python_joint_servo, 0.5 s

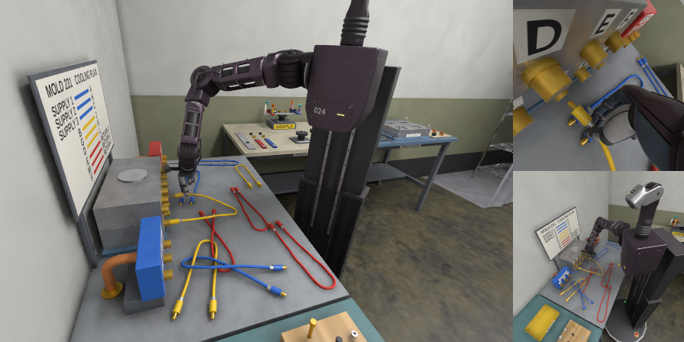R joints 63 73 -121 91 -121 58 -22, 285 -462 52, 8 19 -98, -46 -86 -21, 5, tips 12 27 105, 18 47 106, 4 43 106, -9 36 47, -18 35 43. Torso joints 841. Base. Camera 818 218 572, -75 -49 -44, -57 82 7
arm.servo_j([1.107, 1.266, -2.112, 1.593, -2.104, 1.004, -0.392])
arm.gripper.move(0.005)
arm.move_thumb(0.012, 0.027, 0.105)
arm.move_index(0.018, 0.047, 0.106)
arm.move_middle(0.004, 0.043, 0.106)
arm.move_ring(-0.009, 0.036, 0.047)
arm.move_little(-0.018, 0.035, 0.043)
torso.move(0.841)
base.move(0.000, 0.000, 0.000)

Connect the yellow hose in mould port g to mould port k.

arm.servo_j([1.105, 1.259, -2.111, 1.579, -2.095, 1.000, -0.400])
arm.gripper.move(0.000)
arm.move_thumb(0.015, 0.055, 0.093)
arm.move_index(0.017, 0.034, 0.100)
arm.move_middle(0.004, 0.031, 0.098)
